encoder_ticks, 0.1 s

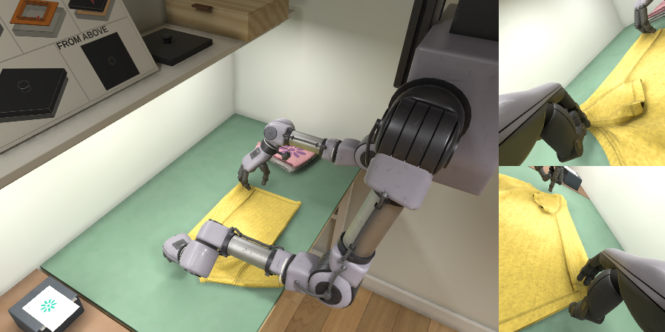R joints 16 -8 74 15 -67 -47, 527 -143 33, -6 -6 -100, 71 70 -8, 40, tips 15 19 124, 23 74 125, 5 74 125, -13 74 122, -34 74 110. L joints 5 7 83 38 -44 -41, 533 250 32, 22 -11 -97, -87 43 -25, 0, tips 21 -44 80, 20 -47 125, 5 -44 75, -11 -40 66, -27 -37 59. Torso joints 644. Base. Camera -2 786 938, 41 -68 -61, -85 -52 1
2232,1955,2893,2220,1281,1511,40,15,19,124,23,74,125,5,74,125,-13,74,122,-34,74,110,2106,2132,2989,2483,1544,1583,0,21,-44,80,20,-47,125,5,-44,75,-11,-40,66,-27,-37,59,644,0,0,2048

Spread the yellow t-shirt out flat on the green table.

2237,1952,2874,2209,1288,1512,40,15,19,124,23,74,125,5,74,125,-14,74,122,-34,74,110,2114,2130,2960,2495,1560,1563,0,22,-44,80,21,-47,124,5,-43,75,-11,-40,67,-27,-37,59,644,0,0,2048
